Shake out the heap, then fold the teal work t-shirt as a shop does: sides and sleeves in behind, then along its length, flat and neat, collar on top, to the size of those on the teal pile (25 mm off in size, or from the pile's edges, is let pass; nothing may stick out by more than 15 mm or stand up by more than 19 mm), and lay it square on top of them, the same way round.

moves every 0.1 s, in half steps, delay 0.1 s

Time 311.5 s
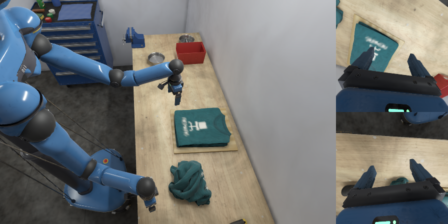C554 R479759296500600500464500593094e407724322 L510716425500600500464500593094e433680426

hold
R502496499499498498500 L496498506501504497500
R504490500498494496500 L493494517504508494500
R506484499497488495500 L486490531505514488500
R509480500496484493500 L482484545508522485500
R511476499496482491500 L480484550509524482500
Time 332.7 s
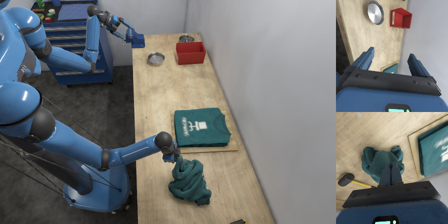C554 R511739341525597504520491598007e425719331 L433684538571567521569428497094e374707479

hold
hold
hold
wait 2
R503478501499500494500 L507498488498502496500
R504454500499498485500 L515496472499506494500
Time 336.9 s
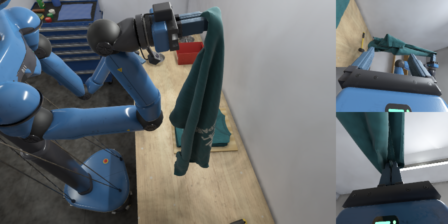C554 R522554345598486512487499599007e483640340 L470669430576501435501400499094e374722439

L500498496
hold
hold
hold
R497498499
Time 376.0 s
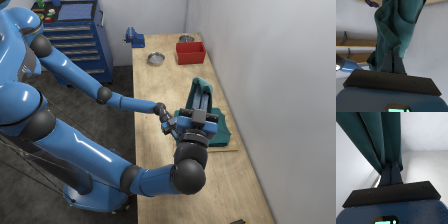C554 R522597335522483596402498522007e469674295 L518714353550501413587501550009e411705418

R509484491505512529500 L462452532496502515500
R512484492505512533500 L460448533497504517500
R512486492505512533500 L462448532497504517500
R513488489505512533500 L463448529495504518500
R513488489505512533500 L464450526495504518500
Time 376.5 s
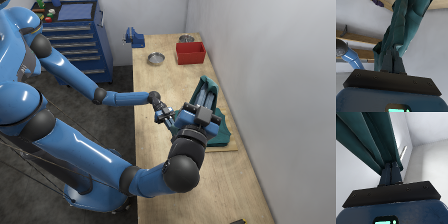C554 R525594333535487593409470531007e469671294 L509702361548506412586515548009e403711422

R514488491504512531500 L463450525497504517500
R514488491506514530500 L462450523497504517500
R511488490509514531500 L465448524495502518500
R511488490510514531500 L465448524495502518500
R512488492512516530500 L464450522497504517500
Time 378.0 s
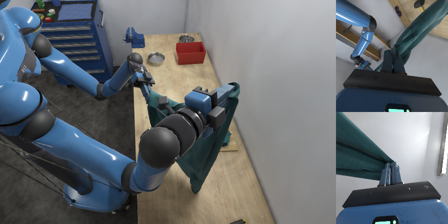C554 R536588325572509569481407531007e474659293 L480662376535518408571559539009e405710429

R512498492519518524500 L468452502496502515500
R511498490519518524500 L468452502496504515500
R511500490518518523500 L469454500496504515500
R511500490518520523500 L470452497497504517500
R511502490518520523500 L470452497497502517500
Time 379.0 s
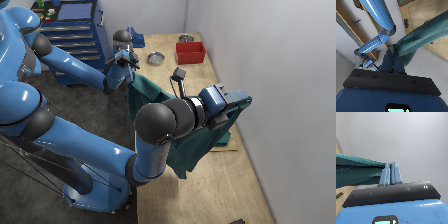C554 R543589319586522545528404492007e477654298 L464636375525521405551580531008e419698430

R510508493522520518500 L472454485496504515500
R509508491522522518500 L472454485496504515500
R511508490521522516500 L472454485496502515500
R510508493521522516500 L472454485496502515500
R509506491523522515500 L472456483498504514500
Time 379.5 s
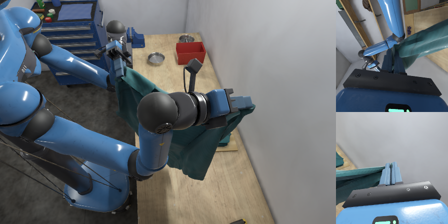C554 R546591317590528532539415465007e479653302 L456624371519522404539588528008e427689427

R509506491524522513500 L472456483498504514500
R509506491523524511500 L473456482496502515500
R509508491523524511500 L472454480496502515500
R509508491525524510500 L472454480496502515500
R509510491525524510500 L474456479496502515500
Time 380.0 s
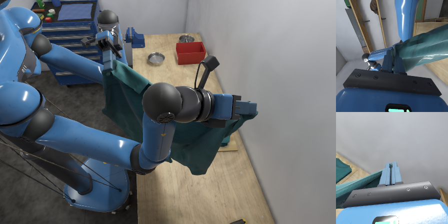C554 R549593314592534520539431438007e480652306 L449612366514522403526593525008e433679423

R509510491523524511500 L473456477496502515500
R509510491523524511500 L473456476496502515500
R509512491522522509500 L475458476497502512500
R507510492520518508500 L480466481498502510500
R505506496514514506500 L484476486497502508500
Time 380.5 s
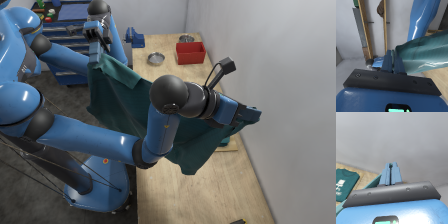C554 R552597312591541507527453416006e481651311 L442599359509521403513597522008e438666416

L492488493
hold
L498498501500500500500
hold
hold
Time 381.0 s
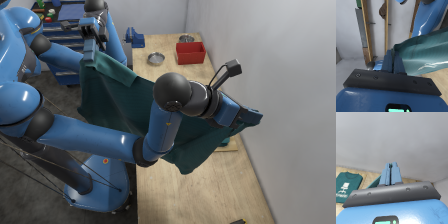C554 R552597312590542505524458413006e481650312 L440597358508520402510597521008e439665414

hold
hold
hold
hold
hold
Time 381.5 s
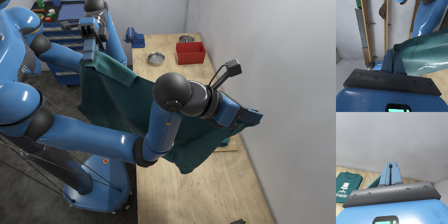C554 R552597311590542505525458413006e481650312 L440597357507520402510597521008e439665414

hold
hold
hold
hold
hold
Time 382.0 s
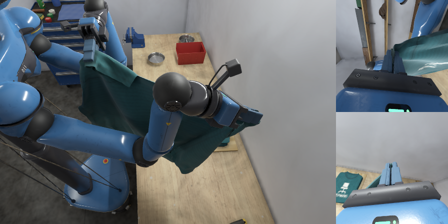C554 R552597312590542505525458413006e481650312 L440597357508520402510597521008e439665414

hold
hold
hold
hold
hold
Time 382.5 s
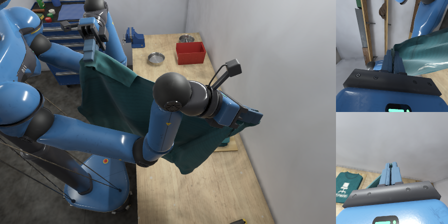C554 R552597312590542505525458413006e481650312 L440597357507520402510597521008e439665414

R500500500 L496498502
R504500498 L493500504
R505498497 L491500504
R503498496 L489500505
R503498496 L487498506
R505498497 L487498504
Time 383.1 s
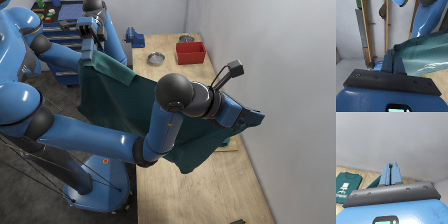C554 R554597311590542505525458413006e481650311 L438597359508520402510597521008e439665415

R505498497 L488498503
R504500498 L489500505
R504500498 L489500505
R505498497 L489498505
R505498497 L489498505
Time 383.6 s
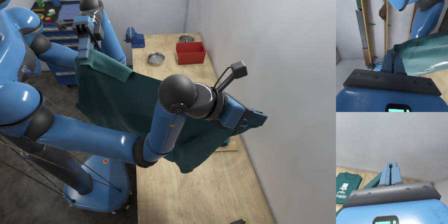C554 R555597310590542505525458413006e481649311 L435597360508520402510597521008e439664416

R505498497 L487500506
R505498497 L487500504
R505498496 L487498504
R505500496 L488498503
R505500497 L489498505
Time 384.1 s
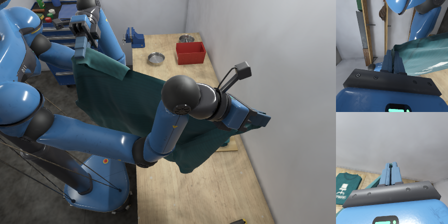C554 R557597310590542505525458413006e481649311 L433597361508520402510597521008e439664417

R505498497 L487500506
R504498498 L487500506
R504498498 L489498505
R504500498 L493498504
hold
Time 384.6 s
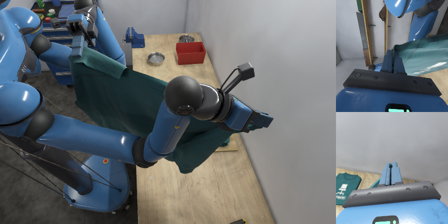C554 R558597309590542505525458413006e481649311 L430597362508520402510597521008e440664418

hold
hold
hold
hold
hold
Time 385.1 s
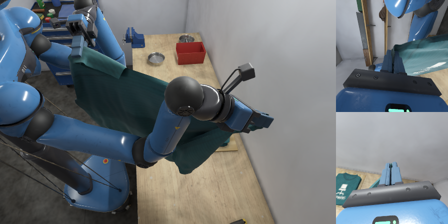C554 R558597309590542505525458413006e481649311 L430597362507520402510597521008e440664418

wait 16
R521556543 L525556541
R537604580 L546606576
R531582569 L537578567
R517516543 L520514541
R527434565 L529434564
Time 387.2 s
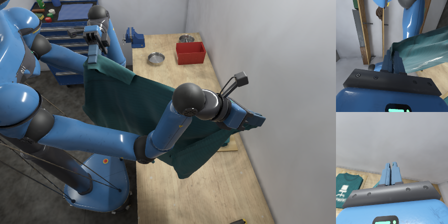C554 R564612321590543505525458413006e480660321 L437612374507520402510597520008e433679431

R537390584 L535392585
R497472504 L495474504
R449590396 L448590394
R450600380 L448596381
R506490490 L503484492
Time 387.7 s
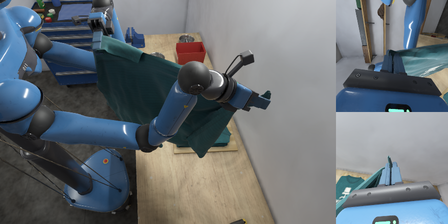C554 R563608324590542504524457413006e481658321 L438608376507519402510597520008e435676431

R556392611 L553388614
R535430599 L534432601
R472550485 L473556482
R440618382 L439618380
R479536430 L476528432
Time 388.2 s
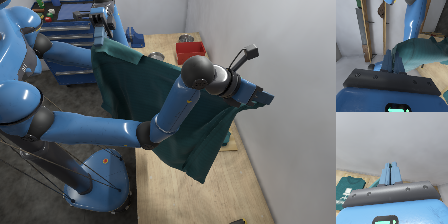C554 R566605329590543505525457413006e482654323 L440605381507519402510597520008e436673434

R537418549 L534410552
R530396561 L529396564
R474450475 L474454475
R438490392 L438492392
R449498391 L447498390
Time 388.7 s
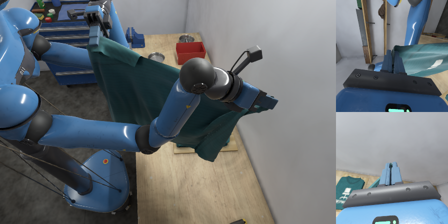C554 R564597322590543505524458413006e483647320 L438597374507520402510597521008e440664431

R475502426 L469500428
hold
hold
hold
hold
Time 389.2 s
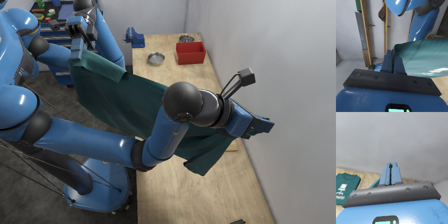C554 R557597306591542505524458412006e481648310 L431597358507521403510597522008e439664417

hold
L495498494
R495500485
hold
hold
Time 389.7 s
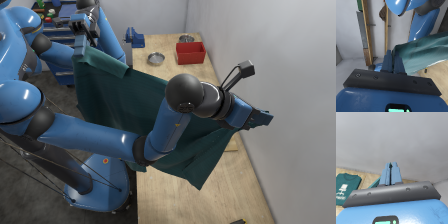C554 R558597310590542505525458413006e481649311 L432597362507520402510597521008e439664417

hold
hold
hold
hold
hold
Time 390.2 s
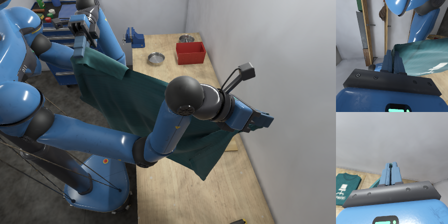C554 R558597310590542505525458413006e481649311 L432597362507520402510597521008e439664417

hold
hold
hold
hold
hold
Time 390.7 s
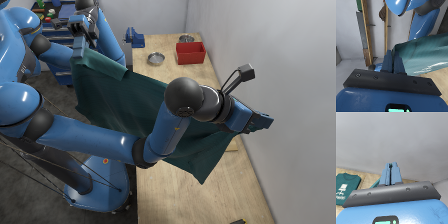C554 R558597309590542505525458413006e481649311 L432597361507520402510597521008e439664417

hold
hold
hold
hold
hold
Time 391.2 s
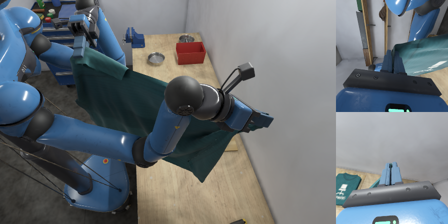C554 R558597309590542505525458413006e481649311 L432597361507520402510597521008e439664417

hold
hold
hold
hold
hold
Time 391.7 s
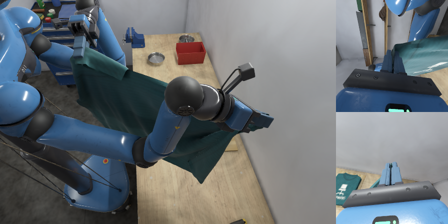C554 R558597309590542505525458413006e481649311 L432597361507520402510597521008e439664417

hold
hold
hold
hold
hold
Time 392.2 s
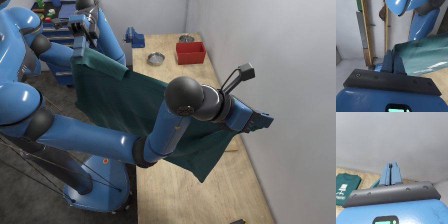C554 R558597309590542505525458413006e481649311 L432597361507520402510597521008e439664417

hold
hold
hold
hold
hold
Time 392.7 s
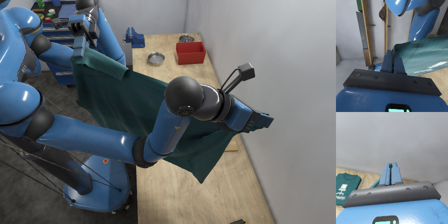C554 R558597309590542505525458413006e481649311 L432597361507520402510597521008e439664417

hold
hold
hold
hold
hold
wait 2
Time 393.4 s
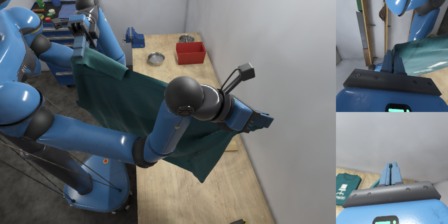C554 R558597309590542505525458413006e481649311 L432597361507520402510597521008e439664417

hold
hold
hold
hold
hold
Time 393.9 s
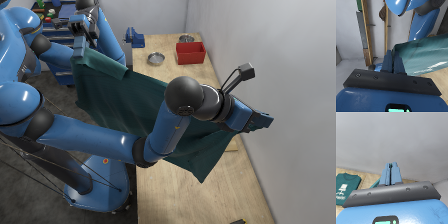C554 R558597309590542505525458413006e481649311 L432597361507520402510597521008e439664417

R498512501501500502500
R496528502
R494546501500502504500
R494558501498502505500
R495562503499500507500
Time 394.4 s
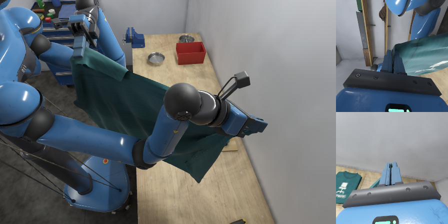C554 R557605309589545504525459413006e481653311 L432597361507520402510597521008e439664417

R493564504499500507500
R493564504501500506500
R493564504501500506500
R492564502499500507500
R493562504498500505500
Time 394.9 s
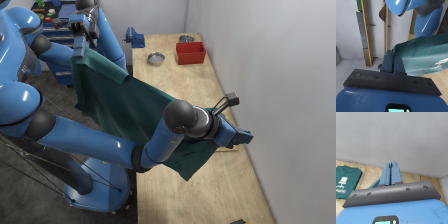C554 R555624310586551504528460413006e476669313 L432597361507520402510597521008e439664417

R493550504500500504500
R495536503500500504500
R498520501
hold
hold
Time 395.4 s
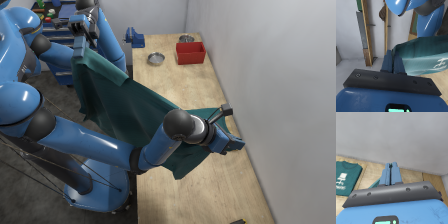C554 R554632311585553504529461413006e473675313 L432597361507520402510597521008e439664417

hold
hold
R500500500
hold
hold
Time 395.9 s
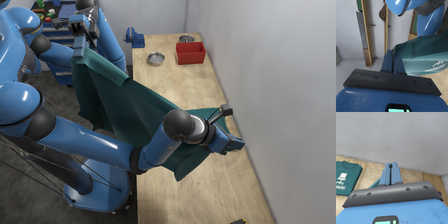C554 R554633311585553504529461413006e473675313 L432597361507520402510597521008e439664417

hold
hold
hold
hold
hold
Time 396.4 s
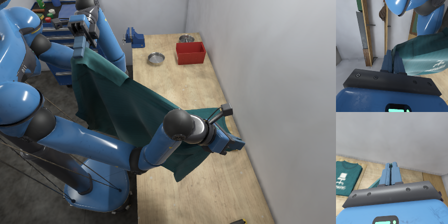C554 R554633311585553504529461413006e473675313 L432597361507520402510597521008e439664417

hold
hold
hold
hold
hold
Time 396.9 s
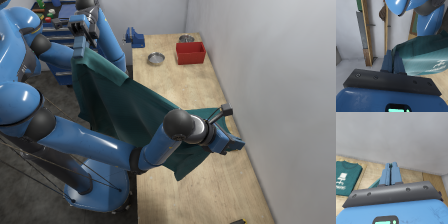C554 R554633311585553504529461413006e473675313 L432597361507520402510597521008e439664417

hold
hold
hold
hold
hold
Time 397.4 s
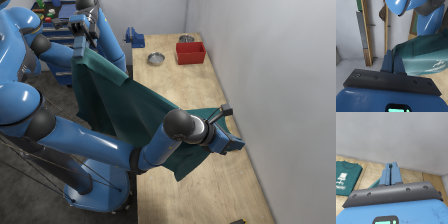C554 R554633311585553504529461413006e473675313 L432597361507520402510597521008e439664417

hold
hold
hold
hold
hold
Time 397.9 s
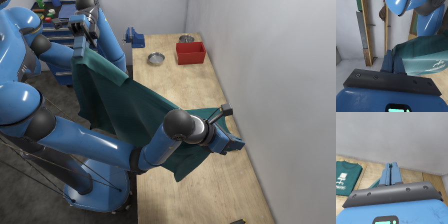C554 R554633311585553504529461413006e473675313 L432597361507520402510597521008e439664417

hold
hold
hold
hold
hold
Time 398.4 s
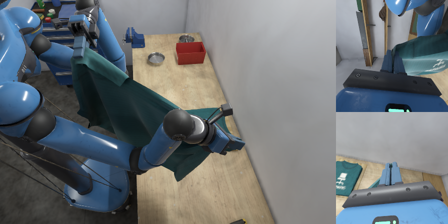C554 R554633311585553504529461413006e473675313 L432597361507520402510597521008e439664417

hold
hold
hold
hold
hold
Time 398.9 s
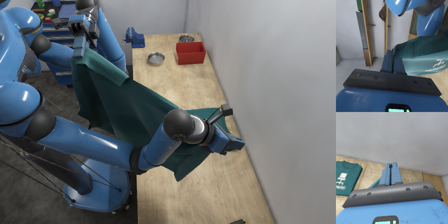C554 R554633311585553504529461413006e473675313 L432597361507520402510597521008e439664417

hold
hold
hold
hold
hold
